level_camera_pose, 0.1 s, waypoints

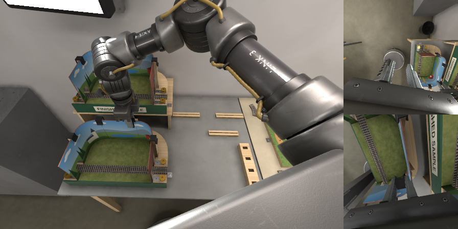R -157 520 373, 1 100 -1, 3 1 100, 23. L -471 273 51, 0 100 0, 26 0 97, 31. Base. Head -20 52. Camera 770, 0 79 62, 100 0 0
R461630343501600499503501600023 L382568263500600500526500597031 B500500500 E500500

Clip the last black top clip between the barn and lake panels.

R461633351500600500503500600000 L383568263501600500526500597031 E502500
